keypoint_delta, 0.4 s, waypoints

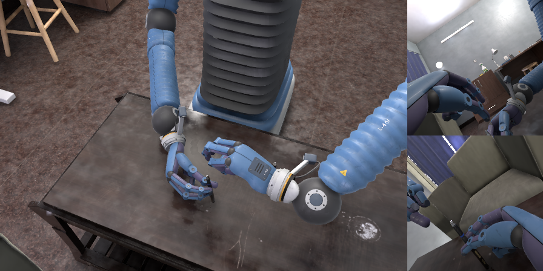R 15 726 436, 82 14 -56, -57 8 -81, 7, tips 15 29 145, 24 51 143, 6 52 142, -9 36 58. L 31 617 442, -59 65 49, 63 74 -22, 16, tips 15 -27 144, 23 -58 142, 6 -57 142, -9 -31 70. Camera 807, 0 77 64, 100 0 0

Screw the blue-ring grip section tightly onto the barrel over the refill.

R502500504489502485496502498t501514499i499492497m500494497r500500500 L533530518441446497444436455t500500500i500500500m500500501r500500500
